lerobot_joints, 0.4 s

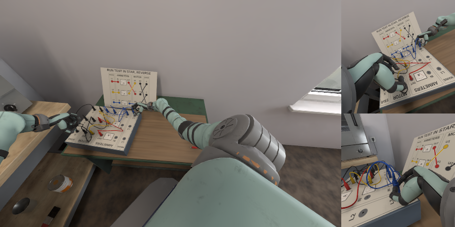R joints 31 21 13 48 109 -64 -12, 596 -270 114, 17 84 -51, 98 -8 19, 1, tips 17 28 90, 15 47 92, 5 37 53. L joints 64 23 -40 61 98 -75 17, 584 3 239, -26 -27 -93, -72 69 0, 11, tips 14 -22 90, 14 -57 92, 6 -36 62. Torso joints 297. Base. Head -46 46. Camera 87 -59 699, 42 -50 -75, -72 -69 5
{"right_j1.pos": 31.5, "right_j2.pos": 21.3, "right_j3.pos": 12.5, "right_j4.pos": 47.6, "right_j5.pos": 108.7, "right_j6.pos": -63.8, "right_j7.pos": -12.3, "right_grip.pos": 2, "right_thumb_x.pos": 17.4, "right_thumb_y.pos": 28.1, "right_thumb_z.pos": 90.0, "right_index_x.pos": 15.5, "right_index_y.pos": 46.9, "right_index_z.pos": 91.5, "right_middle_x.pos": 5.5, "right_middle_y.pos": 37.5, "right_middle_z.pos": 53.0, "left_j1.pos": 64.0, "left_j2.pos": 22.6, "left_j3.pos": -39.7, "left_j4.pos": 60.8, "left_j5.pos": 98.1, "left_j6.pos": -74.6, "left_j7.pos": 17.2, "left_grip.pos": 14, "left_thumb_x.pos": 14.1, "left_thumb_y.pos": -22.5, "left_thumb_z.pos": 90.3, "left_index_x.pos": 14.3, "left_index_y.pos": -56.5, "left_index_z.pos": 91.5, "left_middle_x.pos": 5.5, "left_middle_y.pos": -36.5, "left_middle_z.pos": 62.5, "t1.pos": 297.5, "forward.pos": 0.0, "left.pos": 0.0, "turn_left.pos": 0.0, "pan.pos": -46.4, "tilt.pos": 46.0}

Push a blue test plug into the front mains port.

{"right_j1.pos": 33.0, "right_j2.pos": 20.6, "right_j3.pos": 14.8, "right_j4.pos": 42.5, "right_j5.pos": 111.8, "right_j6.pos": -65.6, "right_j7.pos": -17.1, "right_grip.pos": 0, "right_thumb_x.pos": 18.1, "right_thumb_y.pos": 37.3, "right_thumb_z.pos": 85.9, "right_index_x.pos": 16.9, "right_index_y.pos": 38.6, "right_index_z.pos": 86.5, "right_middle_x.pos": 5.5, "right_middle_y.pos": 37.0, "right_middle_z.pos": 53.7, "left_j1.pos": 64.0, "left_j2.pos": 22.6, "left_j3.pos": -39.7, "left_j4.pos": 60.8, "left_j5.pos": 98.1, "left_j6.pos": -74.6, "left_j7.pos": 17.2, "left_grip.pos": 14, "left_thumb_x.pos": 14.5, "left_thumb_y.pos": -22.1, "left_thumb_z.pos": 90.0, "left_index_x.pos": 13.9, "left_index_y.pos": -56.4, "left_index_z.pos": 91.5, "left_middle_x.pos": 5.5, "left_middle_y.pos": -36.5, "left_middle_z.pos": 62.6, "t1.pos": 297.5, "forward.pos": -0.1, "left.pos": -0.1, "turn_left.pos": 0.0, "pan.pos": -46.3, "tilt.pos": 45.9}
